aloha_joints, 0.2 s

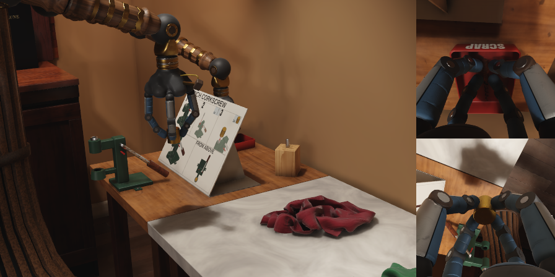R joints 9 101 -114 80 105 -69 -152, 726 69 260, 0 0 -100, -79 -61 0, 30, tips 0 -27 179, 25 0 178, 0 22 178, -24 -1 179. L joints 90 74 -111 91 72 -70 26, 511 660 41, 0 0 -100, -95 -31 0, 20, tips 0 20 179, 20 0 179, 0 -19 179, -19 0 179. Torso joints 440. Base. Camera 1671 -1134 699, -54 79 -29, 83 55 -5
[1.568, 1.292, -1.939, 1.589, 1.262, -1.219, 0.449, 0.10, 0.000, 0.020, 0.179, 0.020, 0.000, 0.179, 0.000, -0.019, 0.179, -0.019, 0.000, 0.179, 0.160, 1.755, -1.983, 1.395, 1.837, -1.201, -2.652, 0.15, 0.000, -0.027, 0.179, 0.025, 0.000, 0.178, 0.000, 0.022, 0.178, -0.024, -0.001, 0.179, 0.440, 0.000, 0.000, 0.000]

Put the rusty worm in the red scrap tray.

[1.568, 1.293, -1.937, 1.589, 1.264, -1.220, 0.448, 0.10, 0.000, 0.020, 0.179, 0.020, 0.000, 0.179, 0.000, -0.020, 0.179, -0.020, 0.000, 0.179, 0.160, 1.756, -1.983, 1.396, 1.837, -1.202, -2.651, 0.08, 0.001, -0.007, 0.168, 0.001, -0.008, 0.164, 0.002, 0.010, 0.172, -0.006, -0.006, 0.170, 0.440, 0.000, 0.000, 0.000]
